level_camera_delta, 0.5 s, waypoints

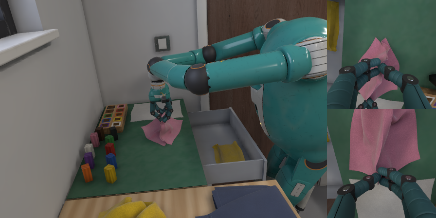R -59 543 1192, 0 100 1, -100 0 -5, 0, tips 0 -10 143, 12 1 145, -12 2 144. L -57 508 1029, -1 100 0, -97 -1 -23, 0, tips 0 2 144, 12 -10 144, -12 -10 146. Base. Camera 1415, -4 41 91, 100 10 0

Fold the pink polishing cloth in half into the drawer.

R489467506500492500500t500512494i500487494m500493497 L502485503t500486493i500507498m500512495
